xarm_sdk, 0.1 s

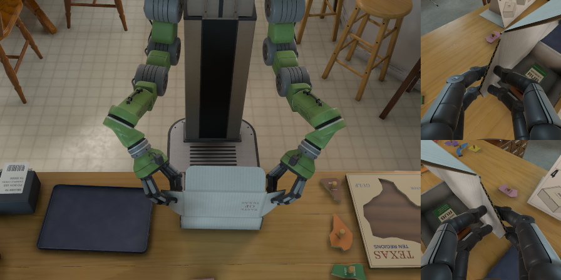R 700 -165 163, 55 53 -65, 70 -72 0, 1, tips 18 -13 146, 18 5 146, -18 16 147, -18 -5 145. L 703 119 162, 53 -54 -65, -71 -70 0, 0, tips 18 10 146, 18 -5 146, -18 -14 146, -18 1 143. Base. Camera 1335 -118 1216, -62 5 -78, 3 100 4
right.set_servo_cartesian([699.6, -164.8, 162.8, 179.6, -49.4, 44.5])
right.set_gripper_position(10)
right.move_thumb(18.3, -12.6, 146.1)
right.move_index(18.4, 4.9, 145.7)
right.move_middle(-18.4, 15.5, 146.7)
right.move_ring(-18.4, -4.8, 144.7)
left.set_servo_cartesian([702.9, 119.2, 162.4, 179.8, -49.1, -45.3])
left.set_gripper_position(0)
left.move_thumb(18.2, 10.5, 146.2)
left.move_index(18.4, -5.1, 145.5)
left.move_middle(-18.4, -13.6, 146.2)
left.move_ring(-18.4, 1.3, 143.5)
base.move(0.0, 0.0, 0.0)

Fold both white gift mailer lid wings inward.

right.set_servo_cartesian([693.6, -158.5, 162.2, 179.6, -49.3, 35.2])
right.set_gripper_position(0)
right.move_thumb(18.4, -1.4, 141.2)
right.move_index(18.4, -9.8, 138.1)
right.move_middle(-18.4, -3.2, 139.2)
right.move_ring(-18.4, 7.5, 138.6)
left.set_servo_cartesian([696.7, 113.0, 161.9, 179.4, -49.2, -35.6])
left.move_thumb(18.2, 0.0, 141.7)
left.move_index(18.4, 8.3, 139.0)
left.move_middle(-18.4, 2.5, 139.9)
left.move_ring(-18.4, -5.8, 140.0)
base.move(0.0, 0.1, 0.0)
